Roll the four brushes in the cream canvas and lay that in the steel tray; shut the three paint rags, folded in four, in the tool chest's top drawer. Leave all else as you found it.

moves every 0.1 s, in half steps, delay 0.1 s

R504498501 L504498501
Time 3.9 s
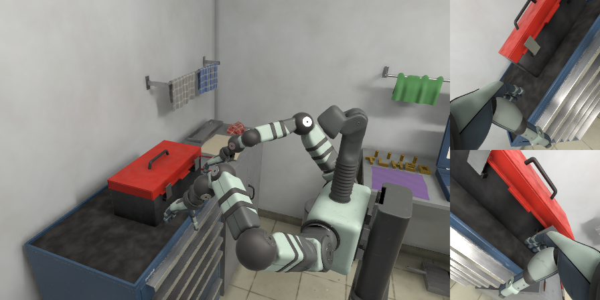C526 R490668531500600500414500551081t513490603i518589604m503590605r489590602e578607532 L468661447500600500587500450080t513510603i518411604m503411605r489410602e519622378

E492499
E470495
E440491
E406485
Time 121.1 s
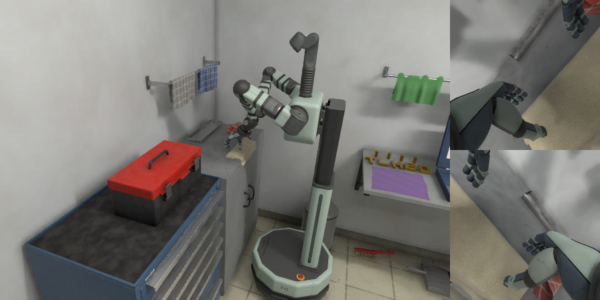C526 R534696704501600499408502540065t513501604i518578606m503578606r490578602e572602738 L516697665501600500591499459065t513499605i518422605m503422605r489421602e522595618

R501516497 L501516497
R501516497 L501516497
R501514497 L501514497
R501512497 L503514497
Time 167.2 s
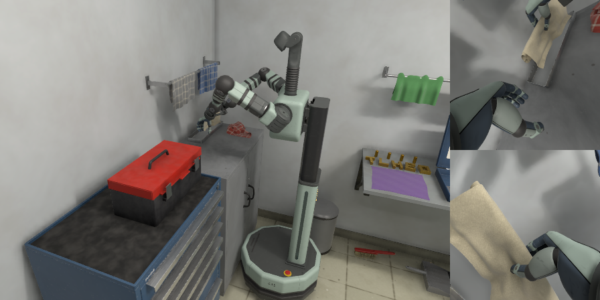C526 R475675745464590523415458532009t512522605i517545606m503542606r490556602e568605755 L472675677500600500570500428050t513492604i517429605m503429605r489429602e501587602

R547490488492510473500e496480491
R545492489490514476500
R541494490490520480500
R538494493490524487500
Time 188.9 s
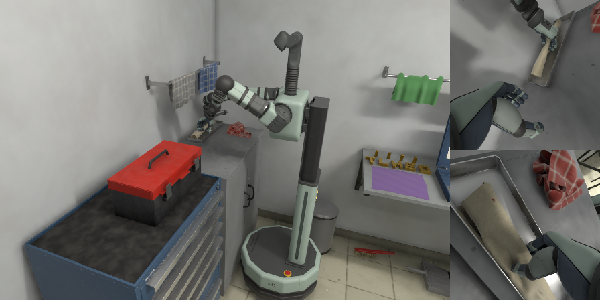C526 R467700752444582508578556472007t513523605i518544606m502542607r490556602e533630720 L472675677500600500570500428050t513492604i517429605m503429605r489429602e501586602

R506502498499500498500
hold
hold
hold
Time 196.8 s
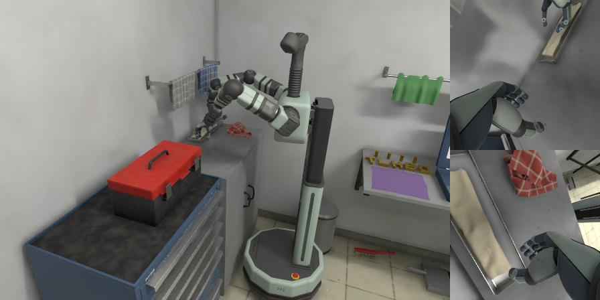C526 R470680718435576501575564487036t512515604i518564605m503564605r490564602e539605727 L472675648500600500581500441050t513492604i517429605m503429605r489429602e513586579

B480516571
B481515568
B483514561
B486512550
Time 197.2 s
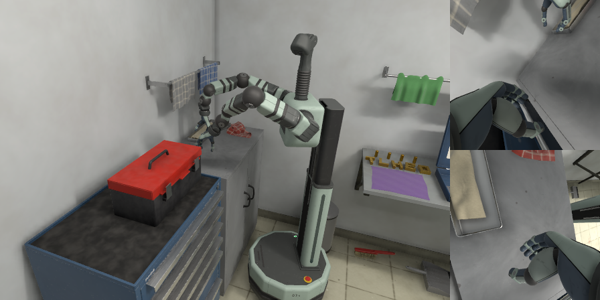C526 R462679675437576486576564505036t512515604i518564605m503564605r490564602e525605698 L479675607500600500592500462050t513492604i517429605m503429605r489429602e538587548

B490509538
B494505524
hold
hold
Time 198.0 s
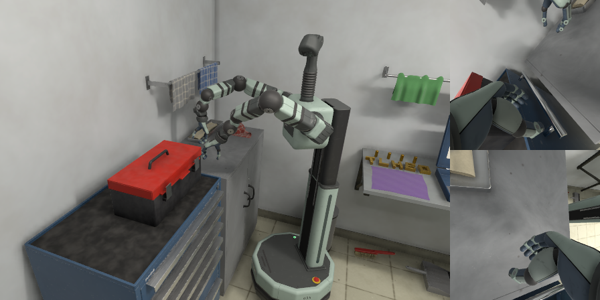C526 R460680658439576479576564512036t512515604i518564605m503564605r490564602e523605688 L485675592500600500596499471050t513492604i517429605m503429605r489429602e547587540

hold
hold
hold
hold
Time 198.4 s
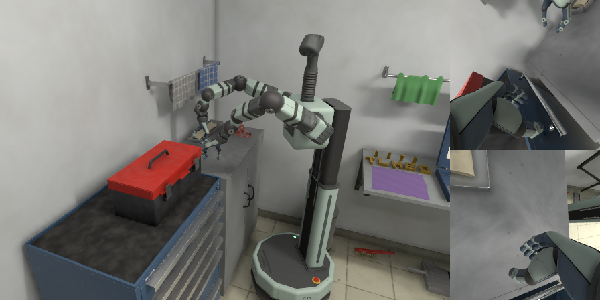C526 R461680657439576479576564512036t512515604i518564605m503564605r490564602e523605688 L485675591500600500596500471050t513492604i517429605m503429605r489429602e547587540

hold
Lt516496501i501491499m500496501r500499500
Lt537473494i502475495m500480501r499491500
Lt545453480i504459483m500459494r498474497
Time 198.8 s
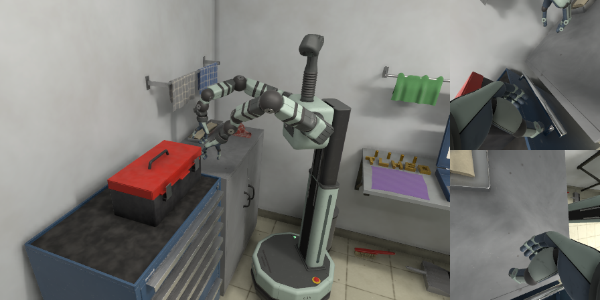C526 R461680657439576479576564512036t512515604i518564605m503564605r490564602e523605688 L485675591500600500596500471051t516492605i517427605m503428605r489429602e547587540

Lt529439466i504463479m501455486r497460487
Lt499442462i503477483m501468484r497465485
Lt487462474m501486490
Lt488484489i501496496r499492494
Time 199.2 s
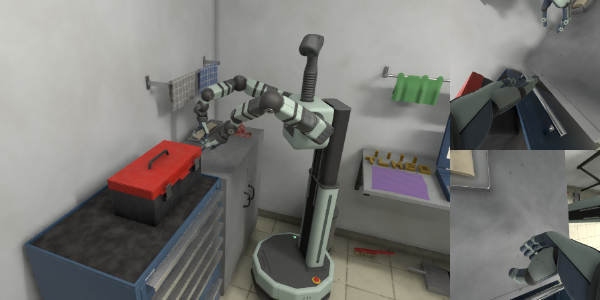C526 R461680657439576479576564512036t512515604i518564605m503564605r490564602e523605688 L485675591500600500596500471029t559423568i522383584m504379593r486387590e547587540

Lt494496498i500506505m500502502r500499498
Lt500501502i498526512m500518509r501510505
Lt503504503i498542508m500538508r502529510
Lt503504504i498540499m500542502r503542504
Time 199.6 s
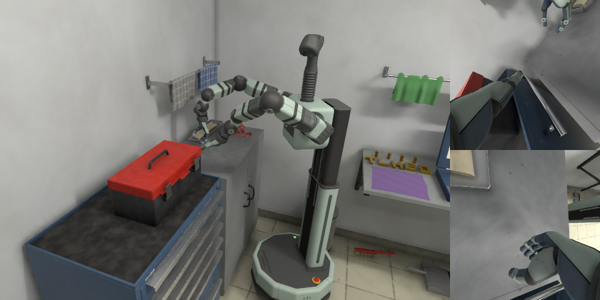C526 R461680657439576479576564512036t512515604i518564605m503564605r490564602e523605688 L485675591500600500596500471015t550415563i521390590m504382595r486386589e547587540

Lt502503502i499524495m500531494r502536498
Lt502502501r501522492
Li500504498m500506496
Lm500503498
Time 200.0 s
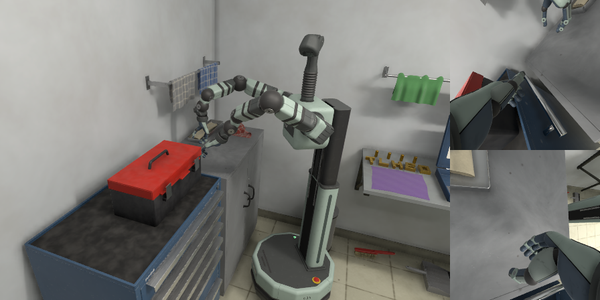C526 R461680657439576479576564512036t512515604i518564605m503564605r490564602e523605688 L485675591500600500596500471000t553419567i520431589m504427595r489432590e547587540

L503498498500498500500
L508498494500492500500
L512498489500484500500
L518496483501474497500
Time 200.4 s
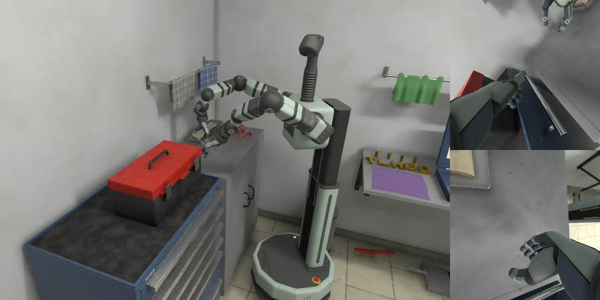C526 R461680657439576479576564512036t512515604i518564605m503564605r490564602e523605688 L486675591500600500596500474000t554419567i520432588m504429593r489434588e547586540

L523496480501466497500
L524496479501464497500
L526498478501464497500
L525498476501464497500
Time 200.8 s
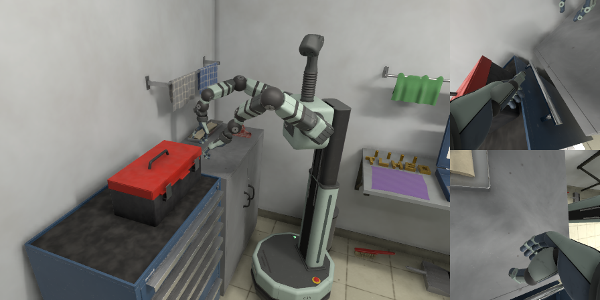C526 R461680657439576479576564512036t512515604i518564605m503564605r490564602e523605688 L490674587502600501600498496000t554419567i520432588m504429593r489434588e548584542

L523496477501464497500
L523496477499462496500
L526496478499462496500
L524498479501464497500
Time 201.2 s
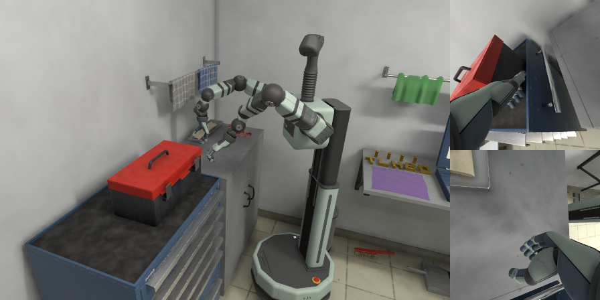C526 R461680657439576479576564512036t512515604i518564605m503564605r490564602e523605688 L494674582504600502597495524000t554419567i520432588m504429593r489434588e549581546

L523498477501464497500
L525498476501464497500
L525496476501464497500e496504508
L522498475502464496500
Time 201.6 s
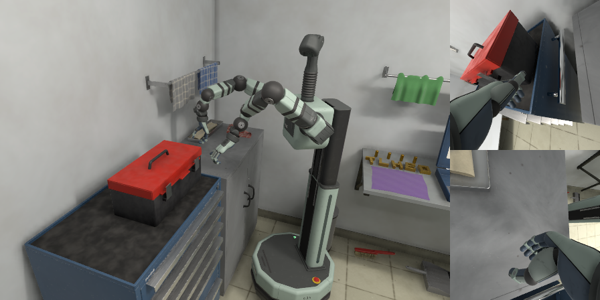C526 R461680657439576479576564512036t512515604i518564605m503564605r490564602e523605688 L499674578506600504587493549000t554419567i520432588m504429593r489434588e549580549

L519500475505464497500
L515500476505464497500
L514500474508466497500
L512502475511466498500
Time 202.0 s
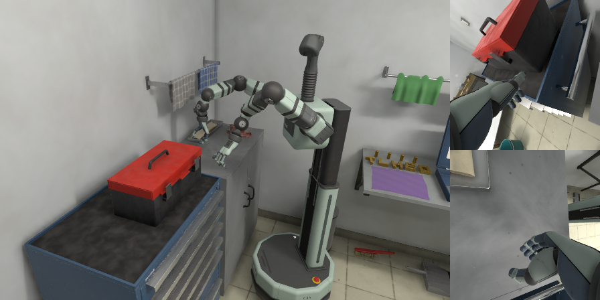C526 R461680657439576479576564512036t512515604i518564605m503564605r490564602e523605688 L503674573506599509570489570000t554419567i520432588m504429593r489434588e549580548

L511502473511464498500e502502489
L511502473509464496500e505496497
L512500475508466497500
L512500475509466499500
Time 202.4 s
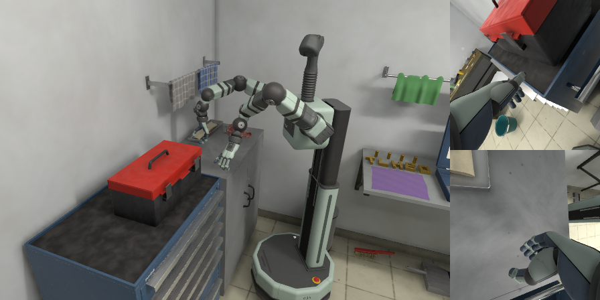C526 R461680657439576479576564512036t512515604i518564605m503564605r490564602e523605688 L505674568505598518549482585000t554419567i520432588m504429593r489434588e550580546

L512502475511466498500
L511502473511464498500
L511502473511464498500
L512502475511466498500
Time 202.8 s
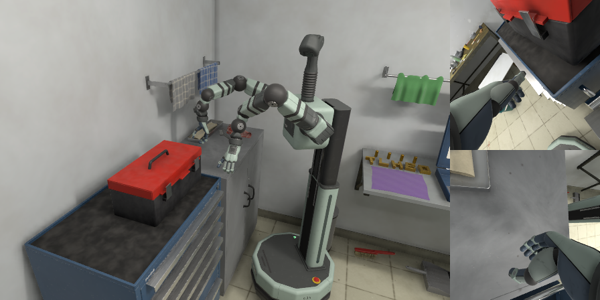C526 R461680657439576479576564512036t512515604i518564605m503564605r490564602e523605688 L507675563501597526525475593000t554419567i520432588m504429593r489434588e551581541

L512502475508466497500
L512502475508466497500
L513502477511466498500e507504478
L512502475511464498500e509498482
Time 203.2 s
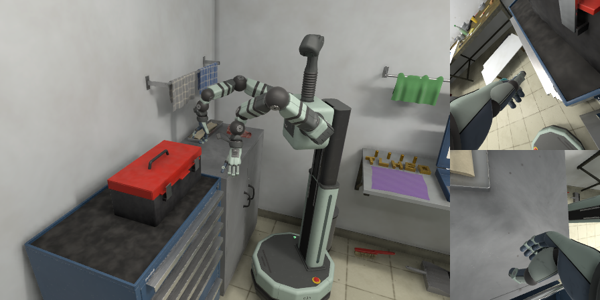C526 R461680657439576479576564512036t512515604i518564605m503564605r490564602e523605688 L509675557495595532500468595000t554419567i520432588m504429593r489434588e552583535

L512500475511464498500e508502480
L512502475511466498500
L513504477509466499500
L512506475511468502500
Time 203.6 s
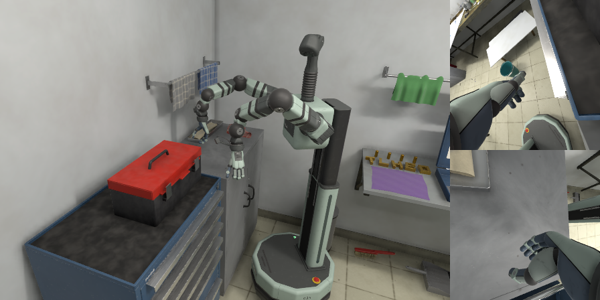C526 R461680657439576479576564512036t512515604i518564605m503564605r490564602e523605688 L511676552487592537475461588000t554419567i520432588m504429593r489434588e555583530

L510508476514470507500
L509512477519472514500
L507516478520474518500
L507518478518476519500
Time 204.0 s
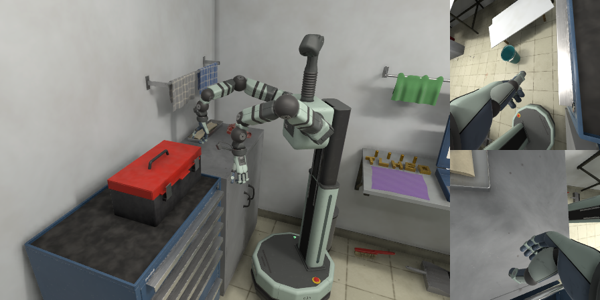C526 R461680657439576479576564512036t512515604i518564605m503564605r490564602e523605688 L512678547473587542458450576000t554419567i520432588m504429593r489434588e560586519

L507518478518476519500
L507518481520476518500
L507516481520476518500
L505518479520474518500
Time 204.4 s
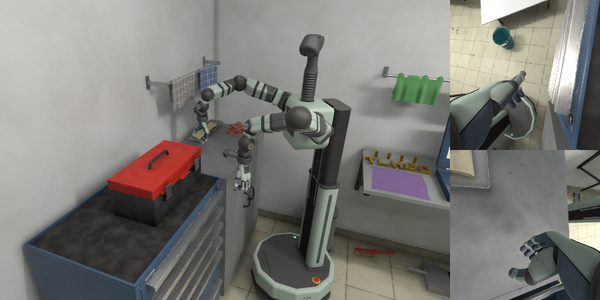C526 R461680657439576479576564512036t512515604i518564605m503564605r490564602e523605688 L512681543453575547454434559000t554419567i520432588m504429593r489434588e569593507

L505518479520474518500
L507518481520476518500
L507516481518476519500
L507516481518474519500
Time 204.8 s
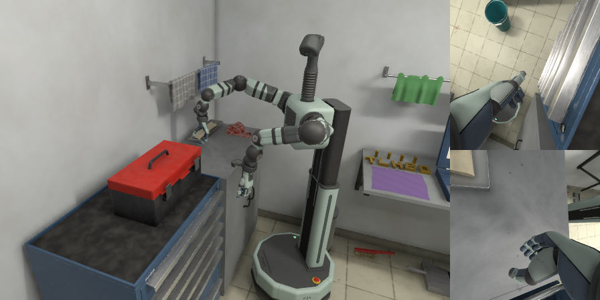C526 R461680657439576479576564512036t512515604i518564605m503564605r490564602e523605688 L513685538433558546455419537000t554419567i520432588m504429593r489434588e583605495

L505518482520476518500
L500520486519480521500
L495522489518484527500
L492524491517490529500
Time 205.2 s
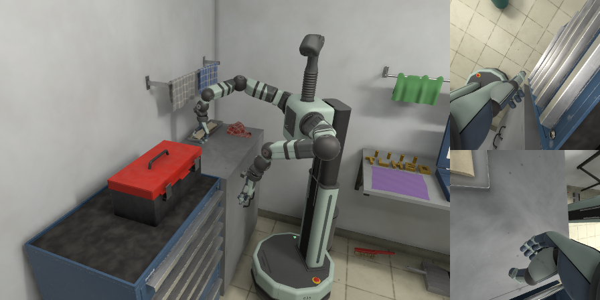C526 R461680657439576479576564512036t512515604i518564605m503564605r490564602e523605688 L512689534418541540464409519000t554419567i520432588m504429593r489434588e595617489

L488528493516494530500
L486528493513496534500
L486528493513494534500
L486526493515494533500
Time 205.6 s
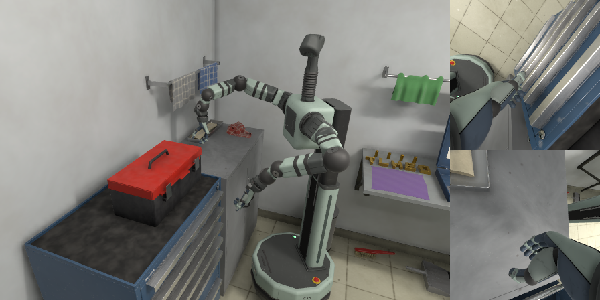C526 R461680657439576479576564512036t512515604i518564605m503564605r490564602e523605688 L509695531409515539486401507000t554419567i520432588m504429593r489434588e601625488

L486526493515496533500
L483528492513496534500
L484526494512496533500
L488520496511496527500
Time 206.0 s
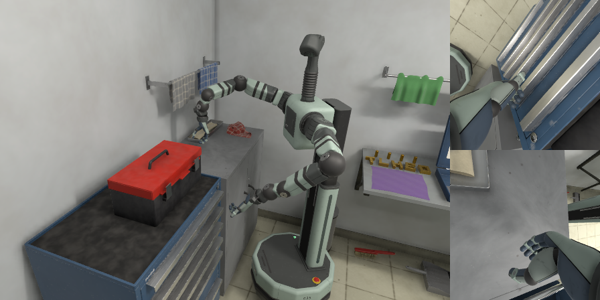C526 R461680657439576479576564512036t512515604i518564605m503564605r490564602e523605688 L505700529407492537507400497000t554419567i520432588m504429593r489434588e595628489

L492510498509496520500
L498502501505498511500
L501498502
hold
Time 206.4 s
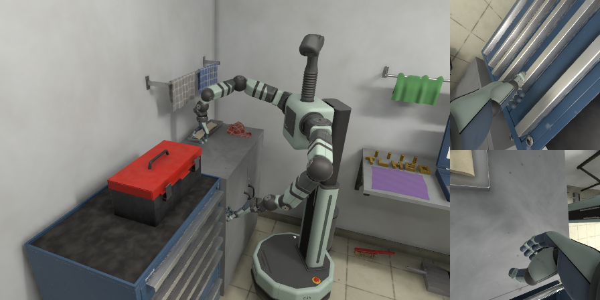C526 R461680657439576479576564512036t512515604i518564605m503564605r490564602e523605688 L503703529409477534522403492000t554419567i520432588m504429593r489434588e588634491

hold
hold
hold
L499498503
L499496506
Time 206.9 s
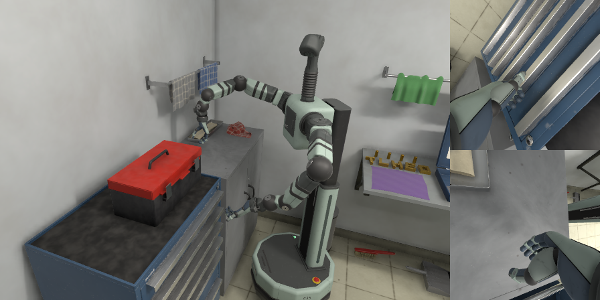C526 R461680657439576479576564512036t512515604i518564605m503564605r490564602e523605688 L503703529409476534522403492000t554419567i520432588m504429593r489434588e587634491

hold
hold
hold
L495500503
L487500506
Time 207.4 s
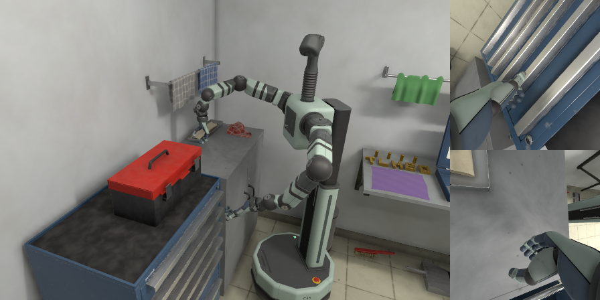C526 R461680657439576479576564512036t512515604i518564605m503564605r490564602e523605688 L503702529409476534522403492000t554419567i520432588m504429593r489434588e587634491

L479500512
L473500513
L470500513
L470498513
